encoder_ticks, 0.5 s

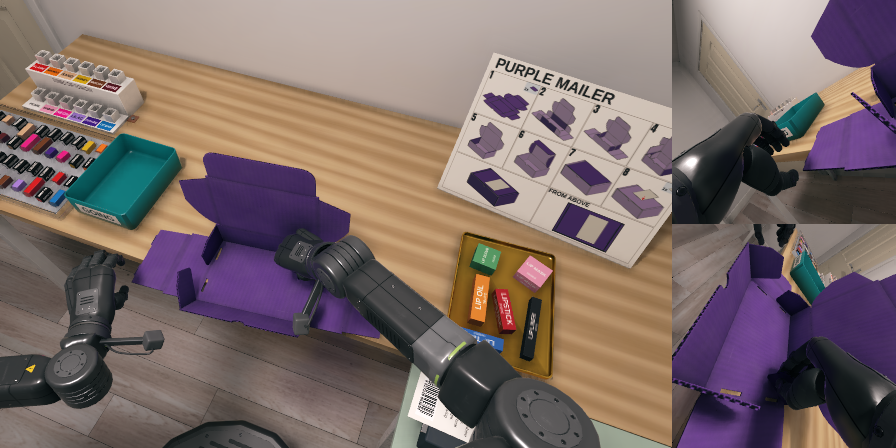R joints 65 40 -89 97 67 -35 -24, 476 -76 34, 29 -3 -96, 19 98 3, 0, tips 15 44 121, 19 58 125, 4 54 123, -12 53 122, -22 52 108. L joints 3 38 -60 122 -56 -98 95, 344 240 38, 54 34 -77, -63 -44 -64, 36, tips 15 -21 124, 21 -73 125, 4 -73 126, -12 -73 122, -28 -75 109. Torso joints 335. Base. Camera 132 -253 754, 54 18 -83, 34 -94 2
2782,2500,1032,3146,2807,1651,1770,0,15,44,121,19,58,125,4,54,123,-12,53,122,-22,52,108,2083,2480,1362,3433,1407,931,3125,36,15,-21,124,21,-73,125,4,-73,126,-12,-73,122,-28,-75,109,335,0,0,2048

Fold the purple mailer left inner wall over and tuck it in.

2780,2486,1021,3121,2825,1643,1756,0,17,61,113,20,43,120,4,51,122,-13,53,122,-27,55,109,2073,2328,1430,3225,1277,944,3148,36,15,-21,124,21,-73,125,4,-73,126,-12,-72,122,-27,-74,109,334,0,0,2048
